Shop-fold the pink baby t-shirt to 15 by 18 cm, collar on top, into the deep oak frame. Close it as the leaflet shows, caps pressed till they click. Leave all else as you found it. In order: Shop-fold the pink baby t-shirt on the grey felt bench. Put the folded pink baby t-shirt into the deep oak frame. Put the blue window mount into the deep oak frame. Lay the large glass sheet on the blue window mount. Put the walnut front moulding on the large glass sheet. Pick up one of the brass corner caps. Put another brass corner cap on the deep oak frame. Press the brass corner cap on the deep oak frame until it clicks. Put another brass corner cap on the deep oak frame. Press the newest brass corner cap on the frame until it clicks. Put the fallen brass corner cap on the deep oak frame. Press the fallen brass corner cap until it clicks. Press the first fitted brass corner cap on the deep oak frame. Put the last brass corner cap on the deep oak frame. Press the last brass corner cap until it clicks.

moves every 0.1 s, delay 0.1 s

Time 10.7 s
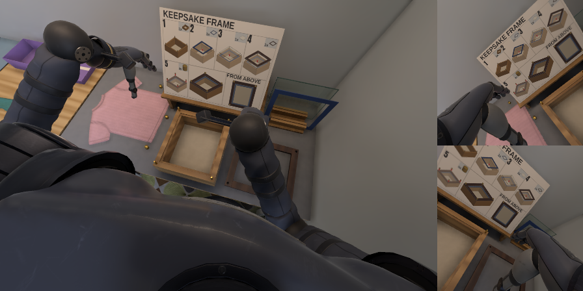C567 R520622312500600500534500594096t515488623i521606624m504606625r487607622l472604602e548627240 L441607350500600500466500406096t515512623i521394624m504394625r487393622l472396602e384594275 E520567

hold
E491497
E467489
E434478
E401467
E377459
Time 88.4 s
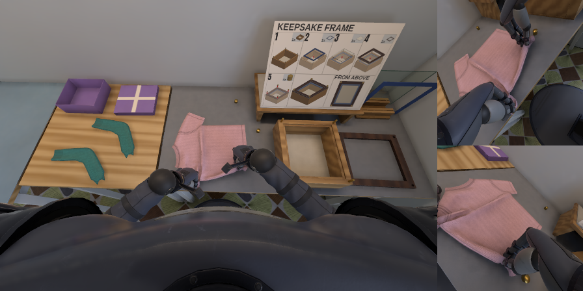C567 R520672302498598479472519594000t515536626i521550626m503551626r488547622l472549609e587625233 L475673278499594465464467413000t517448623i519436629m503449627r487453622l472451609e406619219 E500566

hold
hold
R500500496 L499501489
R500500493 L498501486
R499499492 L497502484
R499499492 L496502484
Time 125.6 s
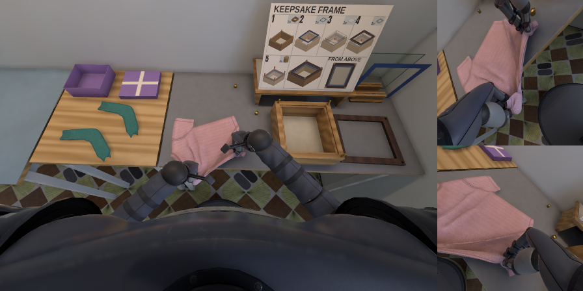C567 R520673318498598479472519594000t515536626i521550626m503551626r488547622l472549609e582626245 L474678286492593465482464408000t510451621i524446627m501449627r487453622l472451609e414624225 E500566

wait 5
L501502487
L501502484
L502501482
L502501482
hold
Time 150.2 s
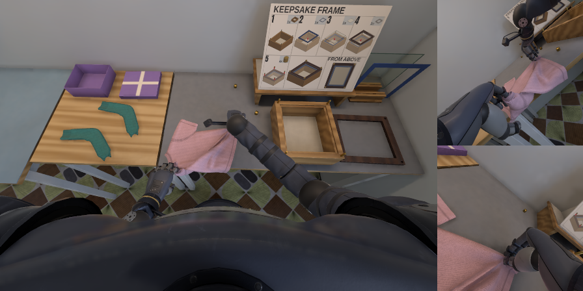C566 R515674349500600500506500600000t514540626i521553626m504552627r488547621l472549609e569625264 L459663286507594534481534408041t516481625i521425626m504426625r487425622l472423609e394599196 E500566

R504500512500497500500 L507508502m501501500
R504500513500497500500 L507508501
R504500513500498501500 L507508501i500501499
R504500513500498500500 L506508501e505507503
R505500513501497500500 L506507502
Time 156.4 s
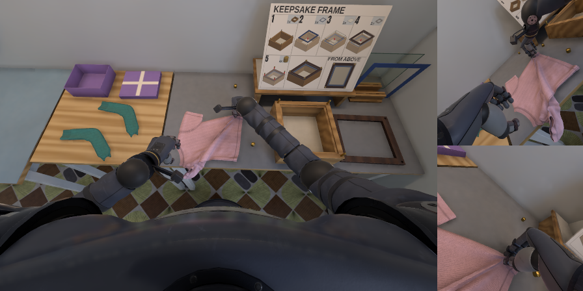C566 R520674366500600500495500600000t514540626i521553626m504552627r488547621l472549609e570620277 L460650308502599512475513404033t515475624i521424625m504431625r487430621l473428610e388607227 E500566

L505501539497504501500t500502501i500504501m500499501e507507541
L505501539497504501500i500504500m500499500
L505501539497504500500i500503500
L504501539497503500500
L505501539497503501500
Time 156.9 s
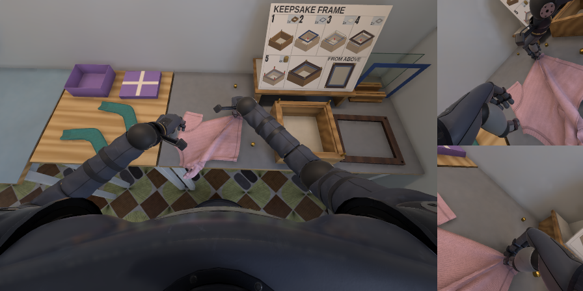C566 R520674366500600500495500600000t514540626i521553626m504552627r488547621l472549609e570620277 L462651329502600506468506405030t515475625i521430625m504431625r487430621l473428610e393611248 E500566

L505502539497503501500
L505504538497503501500
L506508536498503501500
L507512534499502500500
L508517532
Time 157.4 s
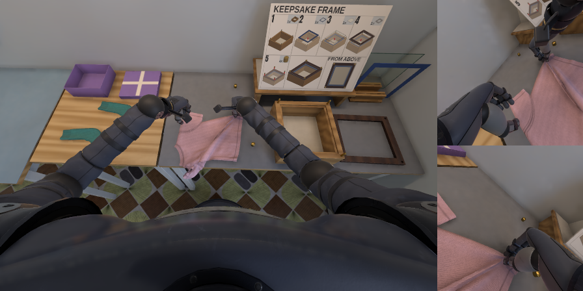C567 R520674366500600500495500600000t514540626i521553626m504552627r488547621l472549609e570620276 L465654350500600500463500407030t515475625i521431625m504431625r487430621l473428610e401612266 E500566

L508519530500500500500
L507518525
L506515519
L504511513
L502507509
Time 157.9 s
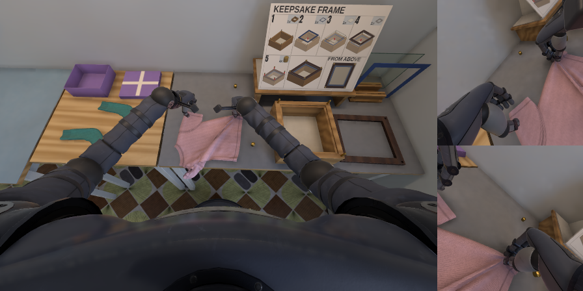C567 R520674366500600500495500600000t514540626i521553626m504552627r488547621l472549609e570620276 L469663363500600499463499407030t515475625i521431625m504431625r487430621l473428610e411613276 E500566

hold
hold
hold
hold
R500499500 L500499500
Re504503502 Le497503502
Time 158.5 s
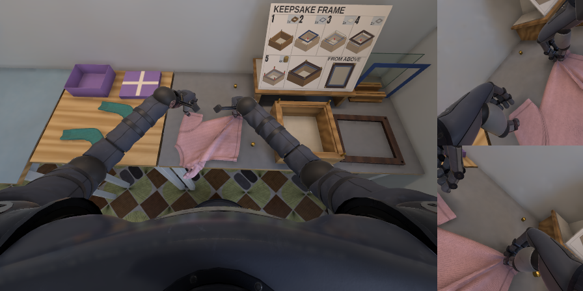C566 R520674366500600500495500600000t514540626i521553626m504552627r488547621l472549609e570620277 L469665365500600500463500407030t515475625i521431625m504431625r487430621l473428610e413613278 E500566

Re505508503 Le496507502
Re504512502 Le496510502
Re503514502 Le497512503
R500499500e503516502 L500499500e497514503
Re503517503 Le496515504
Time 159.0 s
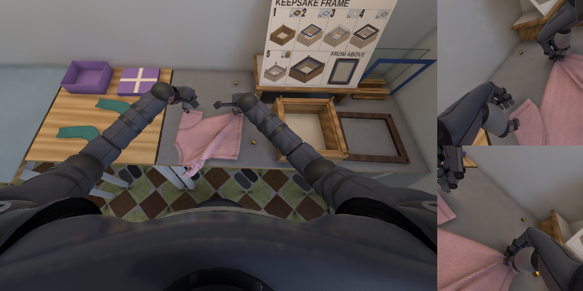C566 R520668366500600500495500600000t514540626i521553626m504552627r488547621l472549609e572618278 L469658365500600500463500407030t515475625i521431625m504431625r487430621l473428610e411611279 E500566

Re503517504 Le496515504
Re503517504 Le496515504
Re503517504 Le497515504
Re502516504 Le498514504
R500500500e501513504 L500500500e498512504
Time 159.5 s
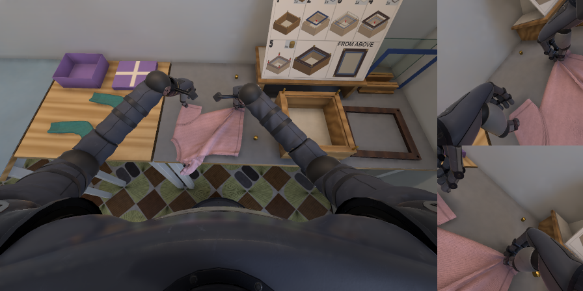C566 R520657366500600500495500600000t514540626i521553626m504552627r488547621l472549609e573616279 L469647365500600500463500407030t515475625i521431625m504431625r487430621l473428610e410608281 E500566

Re501511503 Le498509503
Re501508502 L500501500e499507502
Le499505502
hold
hold
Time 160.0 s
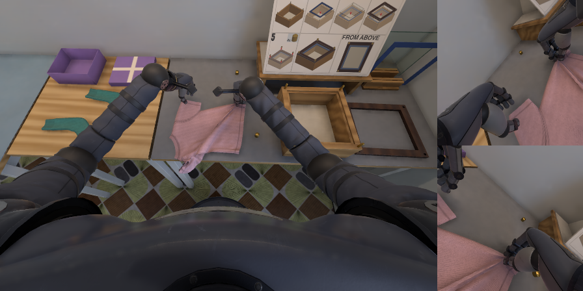C566 R520652366500600500495500600000t514540626i521553626m504552627r488547621l472549609e574616281 L469642365500600500463500407030t515475625i521431625m504431625r487430621l473428610e409607282 E500566

hold
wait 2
L500503500
L500506500
L500509500
L499512500
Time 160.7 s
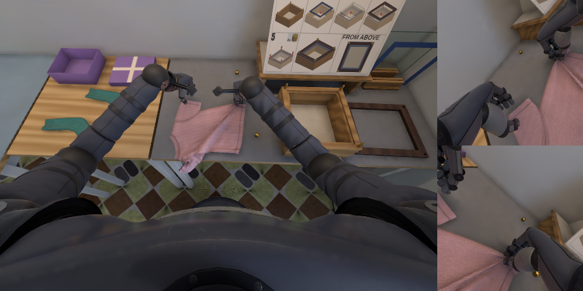C566 R520652366500600500495500600000t514540626i521553626m504552627r488547621l472549609e574616281 L469643365500600500463500407030t515475625i521431625m504431625r487430621l473428610e409608282 E500566

L499514500
L499515499
L500514499
L500511500
L500507500
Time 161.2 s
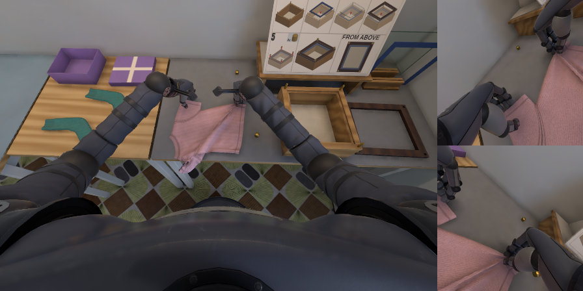C566 R520652366500600500495500600000t514540626i521553626m504552627r488547621l472549609e574616281 L469650365500600500463500407030t515475625i521431625m504431625r487430621l473428610e410610280 E500566

L500505500
hold
hold
hold
L500502500
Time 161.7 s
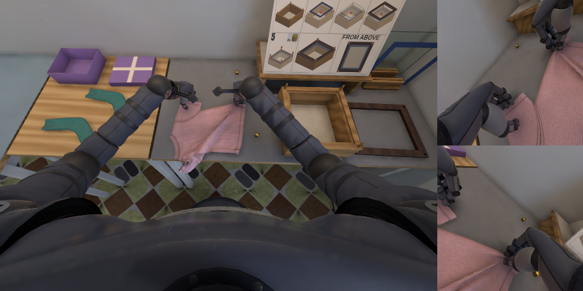C566 R520652366500600500495500600000t514540626i521553626m504552627r488547621l472549609e574616281 L469653365500600500463500407030t515475625i521431625m504431625r487430621l473428610e410610280 E500566

L500504500
hold
L500501499
hold
hold
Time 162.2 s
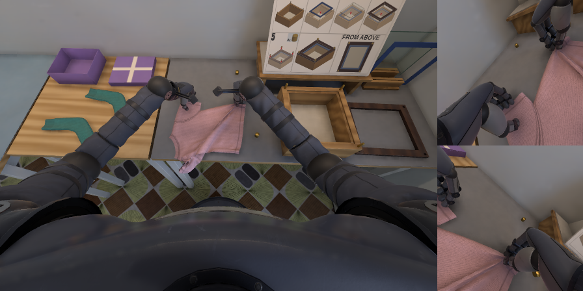C566 R520652366500600500495500600000t514540626i521553626m504552627r488547621l472549609e574616281 L469654365500600500463500407030t515475625i521431625m504431625r487430621l473428610e410610280 E500566

Lt500495500i500504500m500503500r500504500l500504500
Li500505500m500504500r500505500
Lt500495500i500505500r500505500l500505500
L500501500t500495500i500505500m500504500r500505500l500505500
Lt500495500i500505500m500504501r500505500l500505500
Lt500495500i500505500m500504501r500505500l500506500
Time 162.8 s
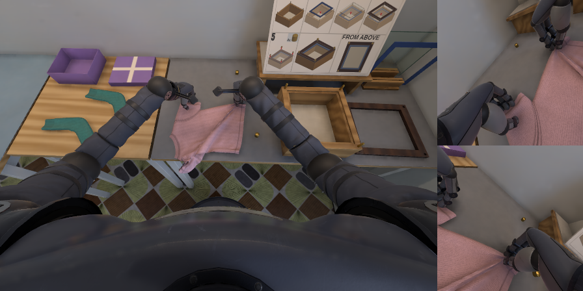C566 R520652366500600500495500600000t514540626i521553626m504552627r488547621l472549609e574616281 L469654365500600500463500407020t515470625i521436625m504435625r487436622l472434610e410610279 E500566

Lt500495500i500505500m500505500r500505500l500506500
Lt500495500i500506500m500506500r500505500l500506500
Lt500494500i500506500m500506500r500505500l500506500
Lt500494500i500506500m500505500r500505500l500506500
Lt500494500i500506500m500506500r500505500l500506500
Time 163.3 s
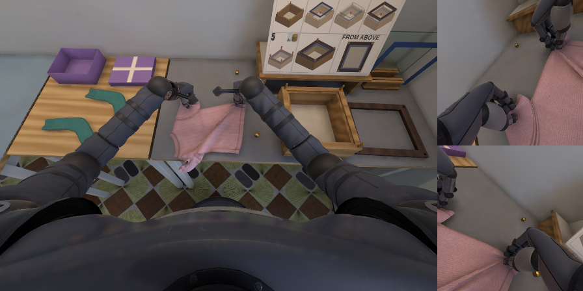C566 R520652366500600500495500600000t514540626i521553626m504552627r488547621l472549609e574616281 L469654365500600500463500407005t515463625i521444626m504443626r487444622l472443610e410610280 E500566

Lt500492499i500507499m500506500r500505500l500506499
Lt500492499i500507498m500506499r500506500
Lt500496498m500507499
Lt500490496i499507497m500503498
Lt501484494i498509496m500504497
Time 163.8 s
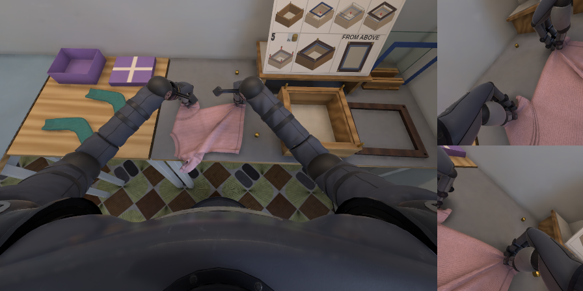C566 R520652366500600500495500600000t514540626i521553626m504552627r488547621l472549609e574616281 L469653365500600500463500407000t515462626i522448626m504449626r487452622l472451609e410610280 E500566

Lt501479493i498511496m501504497
hold
hold
hold
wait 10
L500499502
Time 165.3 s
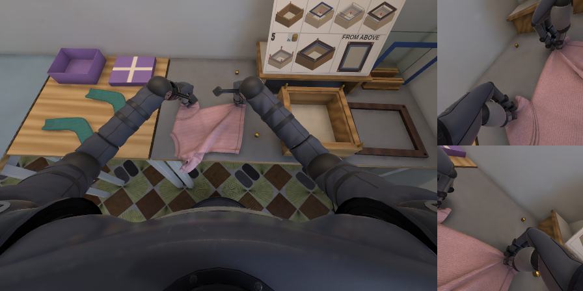C566 R520652366500600500495500600000t514540626i521553626m504552627r488547621l472549609e574616281 L469653365500600500463500407000t515461626i522449626m505449626r487453622l472451609e410610280 E500566

L500497503
L500495504
L500494504
L500494504
L500495504
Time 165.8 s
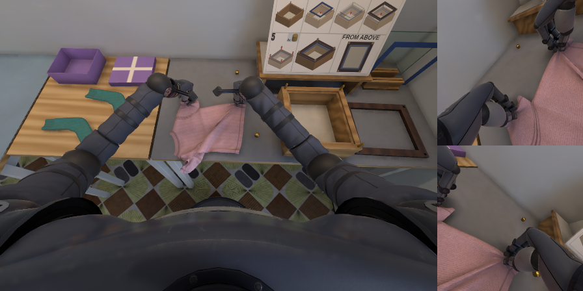C566 R520652366500600500495500600000t514540626i521553626m504552627r488547621l472549609e574616281 L469652366500600500463500407000t515461626i522449626m505449626r487453622l472451609e410610281 E500566

hold
L500499501
L500499500
hold
hold
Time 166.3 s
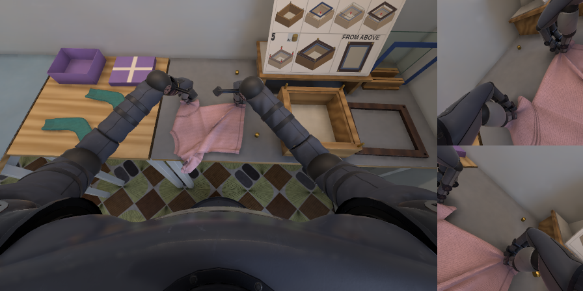C566 R520652366500600500495500600000t514540626i521553626m504552627r488547621l472549609e574616281 L469650367500600500463500407000t515461626i522449626m505449626r487453622l472451609e411609282 E500566

L500500502500501500500
R500500500500499500500 L500500504
L500500506500503500500
L500501507500504500500
R500500501 L500500508500504500500
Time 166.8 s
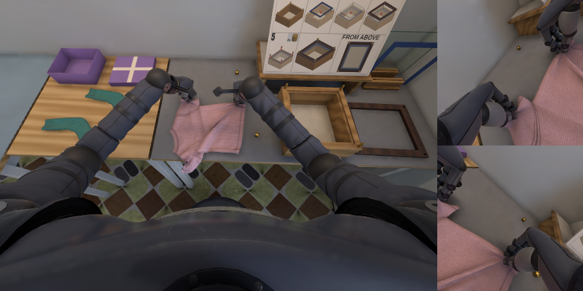C566 R520652366500600500494500600000t514540626i521553626m504552627r488547621l472549609e574616281 L469650369500600500460500408000t515461626i522449626m505449626r487453622l472451609e411608283 E500566

R501500501500499500500 L499500509500504500500
R501500501 L499500510501505500500
R501500501 L500500510501505500500
R500500502 L500500510500505500500
R500500502500499500500 L500500510500505500500
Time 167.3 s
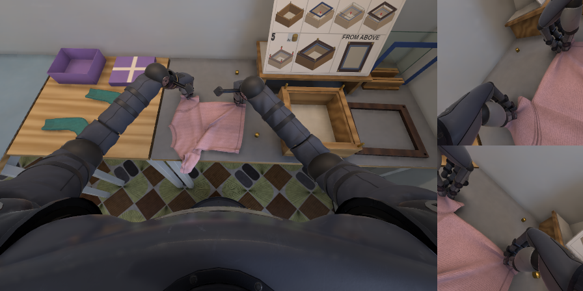C566 R521652366500600500493500600000t514540626i521553626m504552627r488547621l472549609e574616281 L469651374500600500452500412000t515461626i522449626m505449626r487453622l472451609e412606287 E500566

R501500502 L499500510500505500500
R501500502 L499501510500505500500
R501500502 L499500510500505499500
R501500502500499500500 L500500509500505500500
R501499503 L500500510501505500500
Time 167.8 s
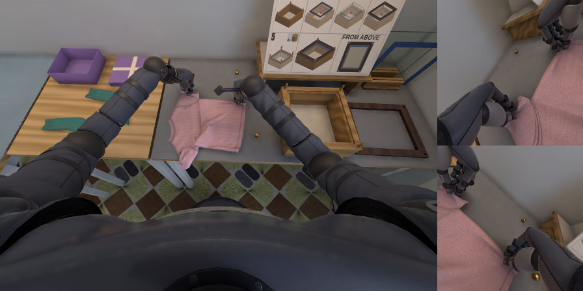C566 R521652368500600500492500600000t514540626i521553626m504552627r488547621l472549609e574616282 L468651380500600500444500417000t515460626i522449626m505449626r487453622l472451609e414603291 E500566

R501499503 L500500510500504500500
R501500503 L500500511500503500500
R502500503500499500500 L501500512500502500500
R502500503 L502501512
R502500503 L502500511
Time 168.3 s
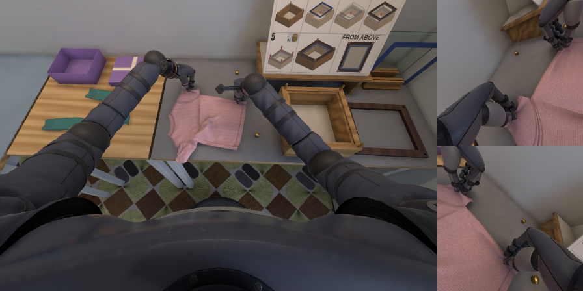C566 R522652369500600500490500600000t514540626i521553626m504552627r488547621l472549609e575615283 L469651386500600500439500421000t515460626i522449626m505449626r487453622l472451609e418600296 E500566

R501500504 L501500510
R501500504500499500500 L501499508
R502500504 L500500506
R502500504 L500500504
hold
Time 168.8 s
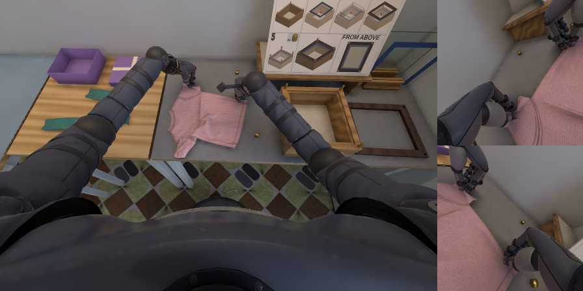C566 R522652371500600500489500599000t514540626i521553626m504552627r488547621l472549609e575614284 L469651390500600500439500421000t515460626i522449626m505449626r487453622l472451609e422598299 E500566

hold
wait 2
R500502500 L500503500
R501504500 L500505500
L500504500
R500502500
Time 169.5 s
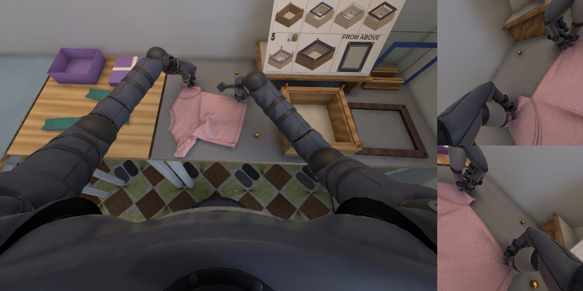C566 R522653372500600500489500599000t514540626i521553626m504552627r488547621l472549609e574614284 L469652391500600500439500421000t515460626i522449626m505449626r487453622l472451609e423598300 E500566

hold
R500500499
L500500500
Rt502520493 Lm500504498
R500500501t502512496i500495498m500499498r499505501l499504501 L501500501t501489496i499504498m499499499r500495501l499495501
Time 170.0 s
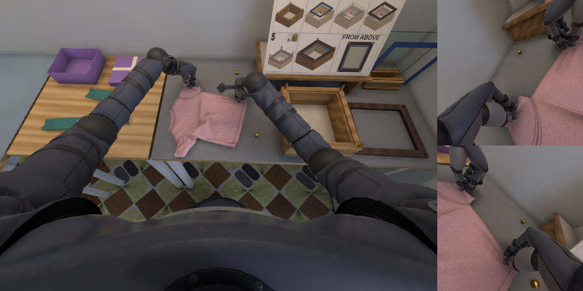C566 R522653372500600500489500599000t514540626i521553626m504552627r488547621l472549609e574614284 L469653391500600500439500421000t515460626i522449626m505449626r487453622l472451609e423598300 E500566

R500500502t501498498i500505499m500509499r500509500l499510501 L501500502t500504499i500491501m499489500r500487501l499487501
R500499503t501488499i500512500m500509498r499521502l500516500 L502500502t500514499i500484500m500487500r500480500l500480501
R500500503t501486499i500514500m500512499r500516501 L502500502t501515499i500482500m500484500l501484500
R499500502t500488500i500510500m500509500r500510499l501506499 L502500502i500486499
R499500502t500495500i500503500l501506500 L502500502i500494499r500495500l501496499
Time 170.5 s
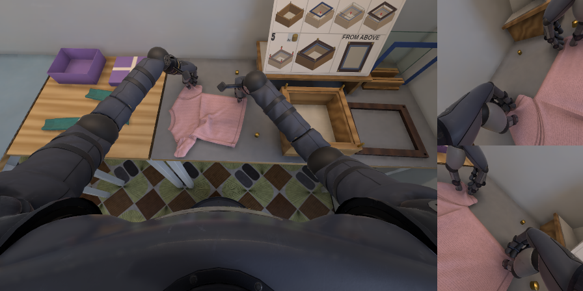C567 R523653373500600500489500599016t515531625i521564626m504561625r487565623l472563609e574614285 L470653391500600500439500421019t515471625i521437627m504436625r487435622l471432610e424598300 E500566

R500499502t500499500i500500499m500502500l500504500 L502500502t500501500
R500499502 L502499502
R500500502 L502499502
R500500502 L502500502
hold
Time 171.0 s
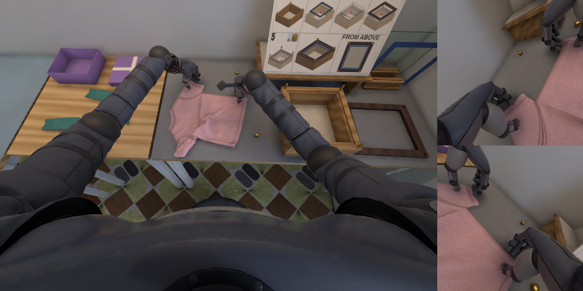C566 R522653374500600500489500599025t515527624i521567625m504567625r487567621l472569609e573613285 L471653393500600500439500421030t515476624i521431626m504430625r487430622l472429609e426597301 E500566

hold
R500500500
hold
R500499500 L499499500
R500494500 L500494500
R500489500 L500489500
R500487500 L500487500
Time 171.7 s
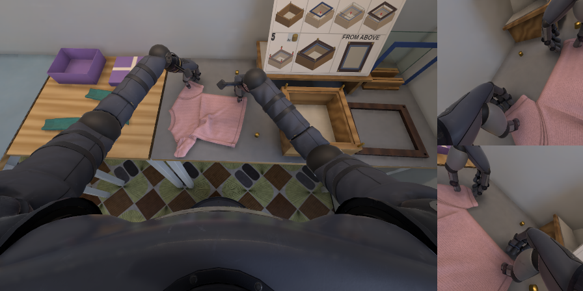C567 R522651374500600500489500599025t515527624i521567625m504567625r487567621l472569609e573613286 L471651393500600500439500421030t515476624i521431626m504430625r487430622l472429609e426597302 E500566

R500487500 L499487499
R500487500 L500487500
R500489499 L500488500
R500493499
L500498500
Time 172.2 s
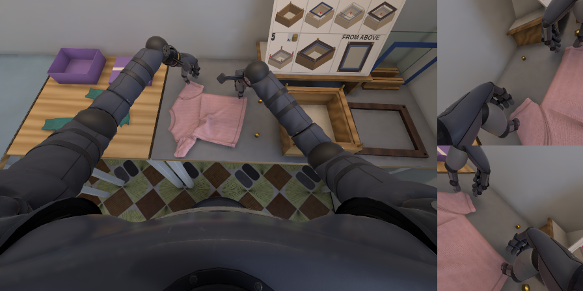C566 R522645374500600500489500599025t515527624i521567625m504567625r487567621l472569609e574612287 L471645393500600500439500421030t515476624i521431626m504430625r487430622l472429609e424595302 E500566

hold
hold
R499498497 L498497496t500494500i500506500m500505500r501506499l500505500
R498495493 L496494492
R498492488 L493491488i500506500m500505500r500506500l500505500
R497491484 L492488485t500499500i500502500m501500500r500503500l500504500
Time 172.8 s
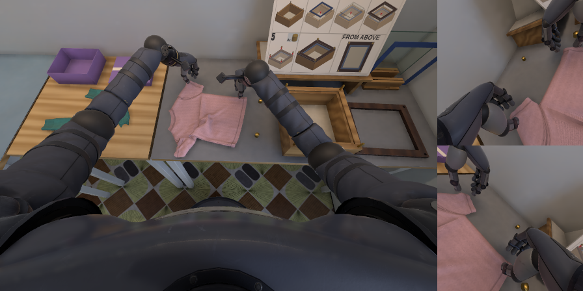C567 R522644373500600500489500599025t515527624i521567625m504567625r487567621l472569609e574612287 L470643391500600500439500421022t515472624i521435626m504434625r488434621l472432609e422596301 E500566

R496492481500502500500 L490488482500501500500t500495499i500504499m500501500r500502500
R495494479500503500500 L491490479t500498500i500501500m500503500l500501500e478501488
R494496478500504500500 L492492477499502500500t500497499i500503499m500502500
R494498478500504500500 L494496475499503500500t500501500i500499500m500502500
R493500477499505500500 L495498474500504500500
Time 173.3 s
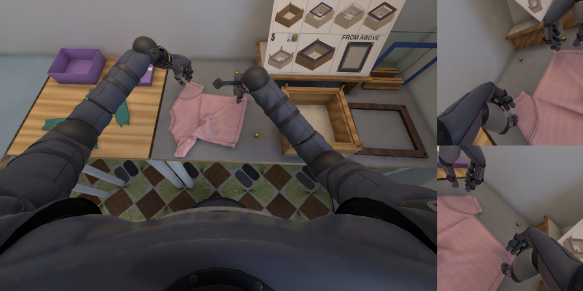C566 R520640363500600500493499600025t515527624i521567625m504567625r487567621l472569609e575615282 L466638381500600500438500422014t515468624i521439625m504437625r488437621l472436609e411597295 E500566

R493500477500506500500e498506491 L496500473500505500500
R492500477500506500500 L497501473500504500500
R493501477500505500500 L497502473499504500500
R493501476499505500500 L496502473499504500500
R492501476499506500500 L496502472500505500500
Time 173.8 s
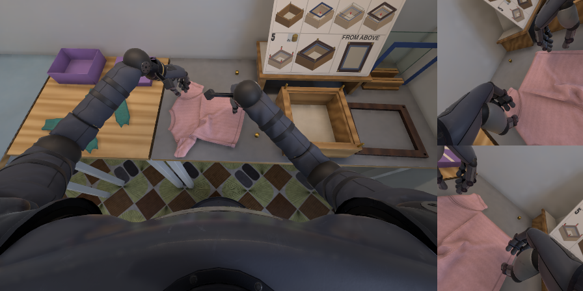C566 R516640350500600501503499600025t515527624i521567625m504567625r487567621l472569609e574619276 L464638367500600500432500426015t515468624i521438625m504438625r488437621l472435609e402600286 E500566

R492500477500506500500 L497502472500505500500
R493501477500506500500 L497501473499504500500
R493501477500505500500 L497501473499504500500
R493501477499505499500 L497502473500504500500
R493502477499505499500 L496502473500504499500
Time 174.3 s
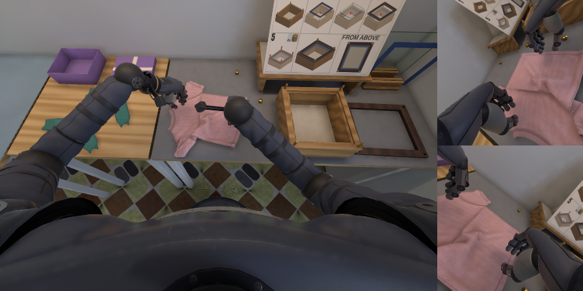C566 R512641338499600501514499599025t515527624i521567625m504567625r487567621l472569609e570623269 L462639352499600500426500432015t515468624i521438625m504438625r488437621l472435609e393600276 E500566

R492503478500505500500 L496503474499504499500
R494507481500504500500 L497507477499504500500
R496510485500504500500 L498512482
R498515488e502503491 L499518487500502500500
R498518491 L500521490
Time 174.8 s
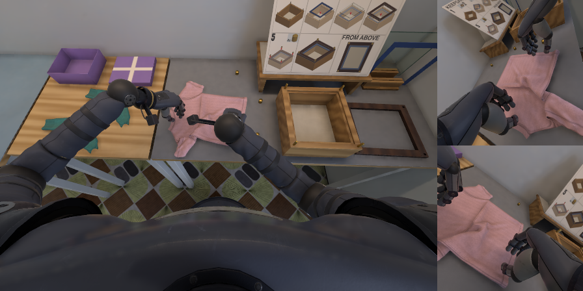C566 R509644327500600500523500597025t515527624i521567625m504567625r487567621l472569609e567626262 L460642339500600500422500437015t515468624i521438625m504438625r488437621l472435609e387599267 E500566

R499518494 L500520493
R500515496 L500517496
R501511498 L500512498
R500508499 L500508499
L500504499
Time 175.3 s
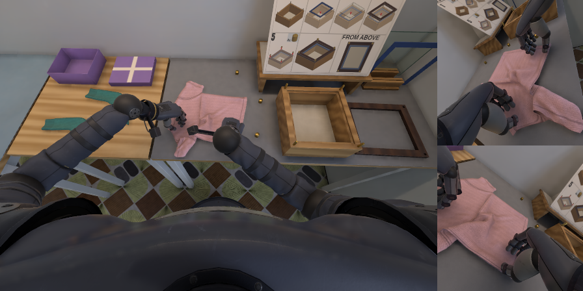C566 R508652324500600500523500597025t515527624i521567625m504567625r487567621l472569609e569627258 L460651336500600500421500438015t515468624i521438625m504438625r488437621l472435609e387601263 E500566

hold
hold
hold
R500500498 L500503500
R499501496 L500505500
R499503497 L500504500
